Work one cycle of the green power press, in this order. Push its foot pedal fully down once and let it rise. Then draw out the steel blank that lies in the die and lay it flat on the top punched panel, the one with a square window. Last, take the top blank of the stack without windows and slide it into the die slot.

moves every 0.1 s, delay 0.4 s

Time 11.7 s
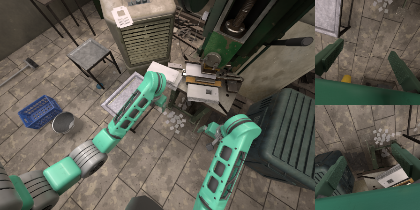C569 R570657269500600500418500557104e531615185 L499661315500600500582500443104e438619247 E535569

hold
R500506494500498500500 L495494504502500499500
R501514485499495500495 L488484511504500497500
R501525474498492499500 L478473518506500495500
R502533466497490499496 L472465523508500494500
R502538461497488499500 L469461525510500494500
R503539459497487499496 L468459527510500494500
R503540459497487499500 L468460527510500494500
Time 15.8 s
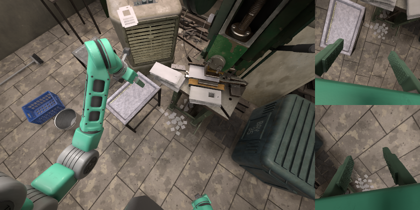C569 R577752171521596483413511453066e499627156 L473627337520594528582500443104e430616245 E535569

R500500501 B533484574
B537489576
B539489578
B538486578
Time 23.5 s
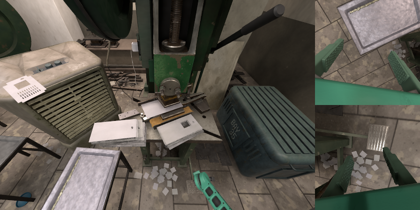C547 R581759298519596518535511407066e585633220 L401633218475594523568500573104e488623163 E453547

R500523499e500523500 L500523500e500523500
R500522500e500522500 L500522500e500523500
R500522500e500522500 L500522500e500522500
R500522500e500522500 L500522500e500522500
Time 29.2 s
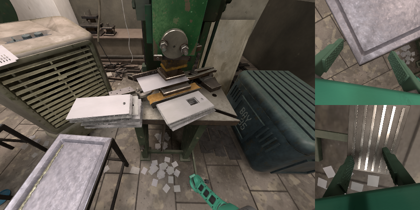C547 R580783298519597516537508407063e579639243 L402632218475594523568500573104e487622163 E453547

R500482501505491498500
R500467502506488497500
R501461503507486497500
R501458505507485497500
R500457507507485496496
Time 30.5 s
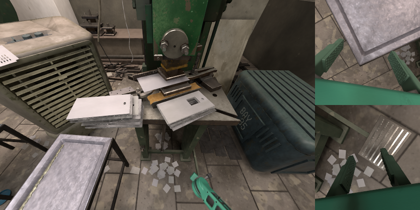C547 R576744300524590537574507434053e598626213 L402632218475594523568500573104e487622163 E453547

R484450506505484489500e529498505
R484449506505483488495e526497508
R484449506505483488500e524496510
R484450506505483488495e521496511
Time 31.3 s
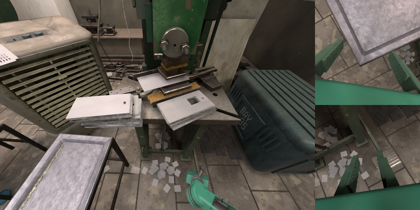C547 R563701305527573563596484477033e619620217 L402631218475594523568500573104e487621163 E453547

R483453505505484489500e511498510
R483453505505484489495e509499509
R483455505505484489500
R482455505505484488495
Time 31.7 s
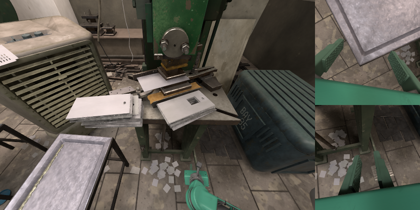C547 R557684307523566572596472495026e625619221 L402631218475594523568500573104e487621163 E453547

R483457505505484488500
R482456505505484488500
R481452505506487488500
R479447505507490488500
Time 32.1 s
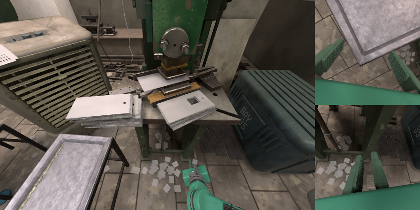C547 R549663309514557581588455516014e628618225 L402631218475594523568500573104e487621163 E453547

R477443506508492487500
R477443507508493486500
R477443506508493486500
R477442506509493486500
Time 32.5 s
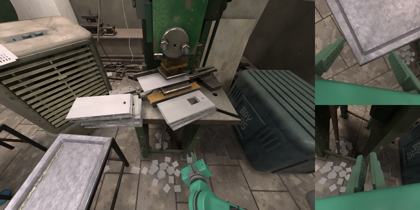C547 R543646311507549587576441527014e627618229 L402631218475594523568500573104e487621164 E453547

R476443506509492485500
R476444506509492485500e465514511
R475444507510492485500
R474444508510492484500
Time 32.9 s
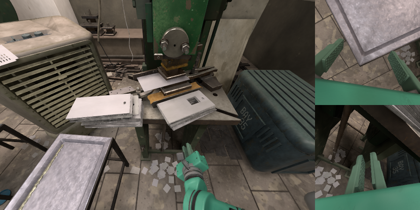C547 R533623313506538592561425527014e617624235 L402631218475594523568500573104e487621163 E453547

R475448512510492484500
R476455518510492484500
R477464529509493485500
R478471538509494487500
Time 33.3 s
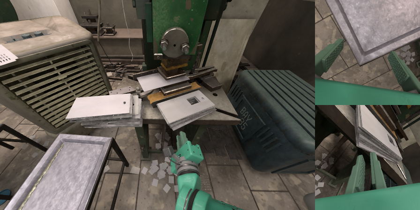C547 R524600316503525597541411522014e602628239 L402631218475594523568500573104e487621163 E453547

R480482548508496489500
R483493554507497491500
R486501557506498492500
R488505554505498493500
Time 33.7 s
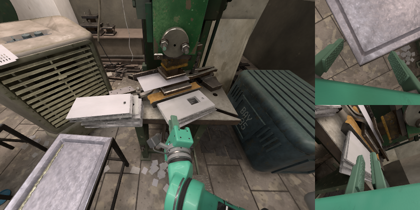C547 R514583325497513599518403513014e588630240 L402631218475594523568500573104e487621163 E453547

R490506546504498494500
R493506535503499496500
R496504519502499498500
R499504507
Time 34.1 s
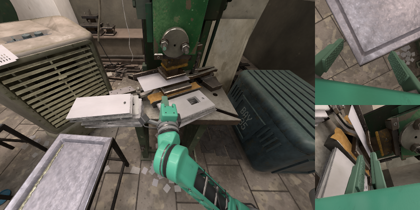C547 R507579346495504600505400504014e577630244 L402631218475594523568500573104e487621163 E453547

hold
hold
R500500500
R499503506
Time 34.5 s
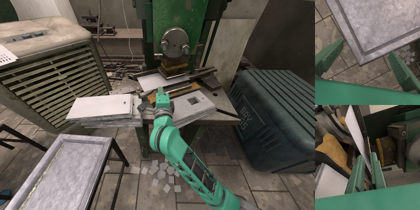C547 R505581358494500600500400500014e574630247 L402631218475594523568500573104e487621163 E453547

R498509515
R497513523
R497511526
R498506525
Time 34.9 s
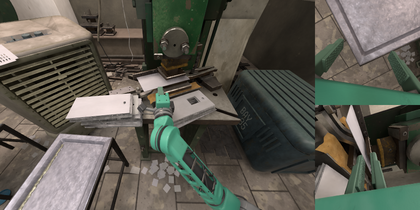C547 R505581359494500600500400500014e574630247 L402631218475594523568500573104e487621163 E453547

R498503524
R499501518
R499500510
hold
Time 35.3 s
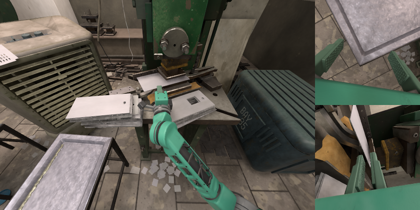C547 R504585367494500600500400500014e570630251 L402631218475594523568500573104e487621163 E453547

R500500499
R500500499500500500486
hold
R500500500
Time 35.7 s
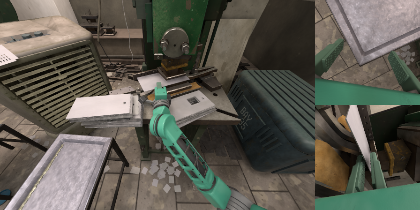C547 R503586374494500600500400500014e568630253 L402631218475594523568500573104e487621163 E453547

hold
hold
hold
hold
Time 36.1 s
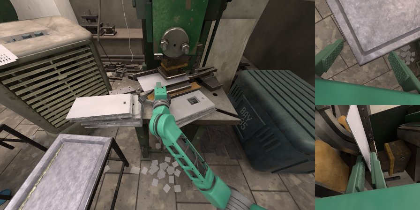C547 R503586373494500600500400500014e568630253 L402631218475594523568500573104e487621163 E453547

hold
hold
hold
R501499496
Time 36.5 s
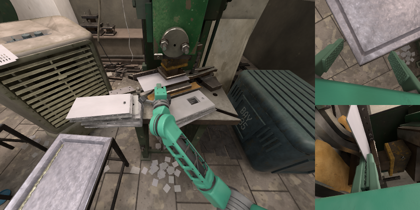C547 R503586373494500600500400500001e568630253 L402631218475594523568500573104e487621163 E453547

R504497488
R508496478
R513496469
R516497462
R519498457
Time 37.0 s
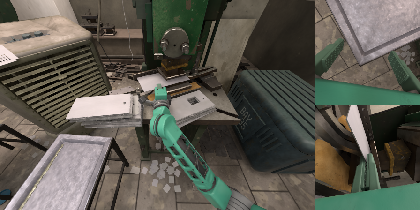C547 R504586372494501600500400501001e570630252 L402631218475594523568500573104e487621163 E453547

R521498454
R522499453
R526503456
R531509462
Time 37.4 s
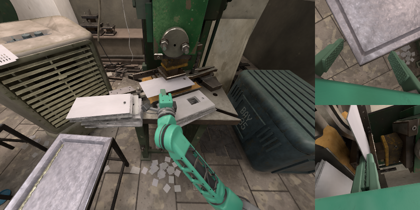C547 R510585357494501600500400501001e579631243 L402631218475594523568500573104e487621164 E453547

R535515469501499499500
R537519476
R534519482501499500500
R528516487
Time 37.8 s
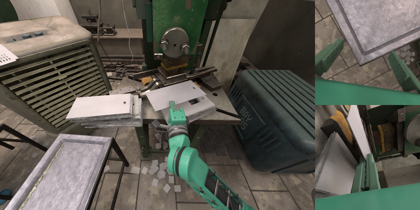C547 R520587339494501600501400501001e597629233 L402631218475594523568500573104e487621164 E453547

R518511492
R509505497
hold
hold
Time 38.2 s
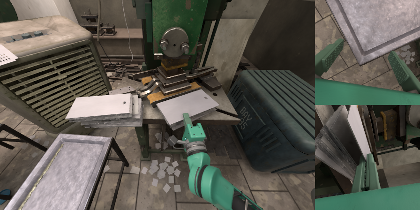C547 R534595331492501600500400501001e616621221 L402631218475594523568500573104e487621164 E453547

R500499500501500499500
R500500500
R500504500
R500508500
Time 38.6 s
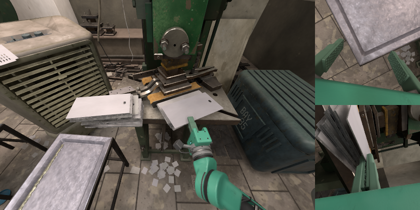C547 R536595330492501600500400501001e619619219 L402631218475594523568500573104e487621163 E453547

R500511500502500499500
R500511500501500500510
R500507500501500500508
hold
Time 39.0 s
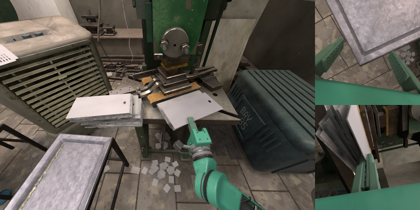C547 R536597330492501600500400501001e619619219 L402631218475594523568500573104e487621163 E453547

hold
hold
hold
R501501499
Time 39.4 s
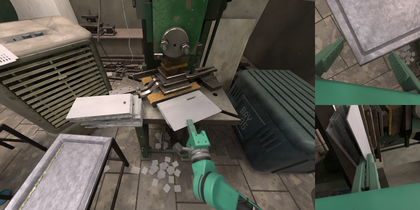C547 R536600330492500600500400500001e620619219 L402631218475594523568500573104e487621163 E453547

R507500490500504500500
R514499481499508500500
R521498484494509500500
R526497495489509500500
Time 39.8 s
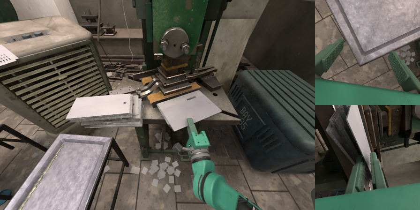C547 R536600330492499600500400499014e620619218 L402631218475594523568500573104e487621163 E453547

R528496504485507500500
R526496509484506501500
R518496512487504501500
R507497515492502501500
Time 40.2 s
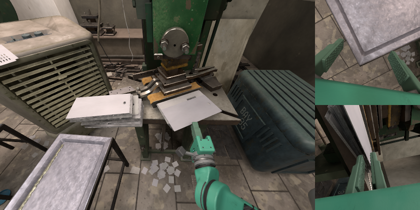C547 R543599325503507600500400507014e624616221 L402631218475594523568500573104e487621163 E453547

R497499519496501500500
R491499522
R488500524
R489500523
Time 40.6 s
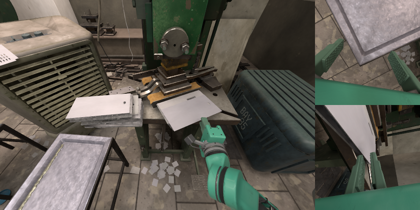C547 R551598329509524597502403524014e616617216 L402631218475594523568500573104e487621164 E453547

R493500514
R497500506
hold
hold
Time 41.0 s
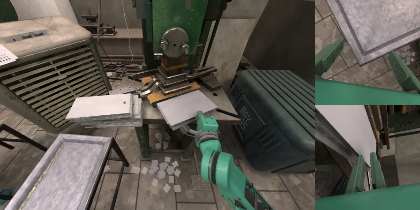C547 R547598338509525596502403525014e605623221 L402631218475594523568500573104e487621163 E453547

hold
hold
hold
R500501499
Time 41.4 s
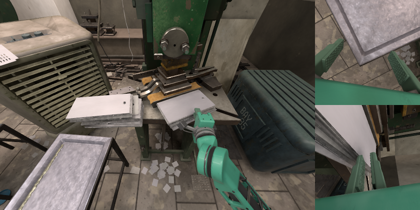C547 R546598340509525596502403525014e603624222 L402631218475594523568500573104e487621163 E453547

hold
hold
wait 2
R498488495497500501500
R494476491494501501500
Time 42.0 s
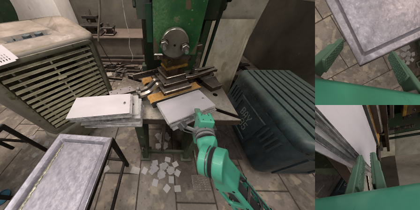C547 R546598339509525596502403525014e603624221 L402631218475594523568500573104e487621163 E453547

R479470492491501501500
R462473496489501501500
R450475499488501502500
R446478500488501502500
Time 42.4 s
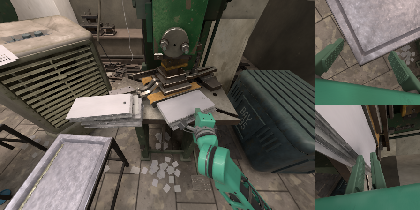C547 R544592337510530595503405530014e601624225 L402631218475594523568500573104e487621164 E453547

R445484501490501502500e441482537
R444489502492501501500e444482530
R443494505494500501500e451481524 Le501499499
R443498507495500501500
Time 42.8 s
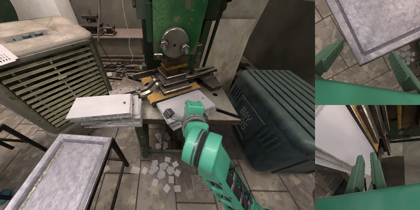C547 R528584337510543589505410543014e579621243 L402631218475594523568500573104e487621163 E453547

R443500508495500501500
R443502509495500501500
R443502509496500501500
R442502509496500501500
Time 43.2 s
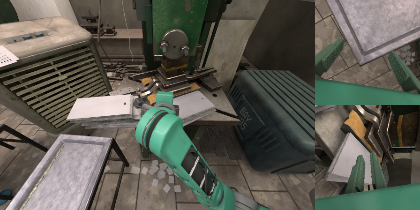C547 R505582338511552585507415551014e558615254 L402632218475594523568500573104e487623163 E453547

R442502509496500501500
R442503509496500501500
R443503510496500501500
R442504509495499501500
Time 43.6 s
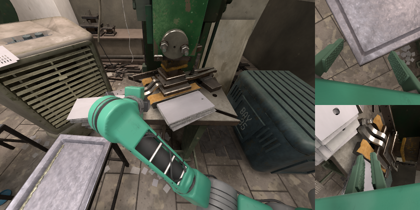C547 R482582342511557581508418557014e541606260 L402632218475594523568500573104e487622163 E453547

R444508508496499501500
R447514507
R456518505499499501500
R467518503
